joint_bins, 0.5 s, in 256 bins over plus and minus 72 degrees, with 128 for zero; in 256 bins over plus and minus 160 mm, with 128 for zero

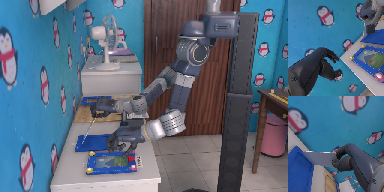R joints -55 56 -48 29 -42 -77 69, 507 258 146, 66 -35 -66, 75 39 54, 0, tips 15 41 124, 24 54 125, 7 53 125, -10 43 56, -22 42 51. L joints 43 15 55 100 52 -103 -76, 279 520 143, 42 4 -91, -90 -8 -42, 30, tips 15 -24 124, 24 -69 125, 6 -70 126, -10 -40 67, -21 -39 60. Torso joints 620. Base. Camera -74 1279 640, 30 -90 -33, -95 -32 0

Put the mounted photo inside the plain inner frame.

125 129 128 121 128 131 131 0 128 128 128 128 128 128 128 128 128 128 128 128 128 128 128 128 128 128 128 128 128 128 81 128 128 128 128 128 128 128 128 128 128 128 128 128 128 128 128 128 128 128
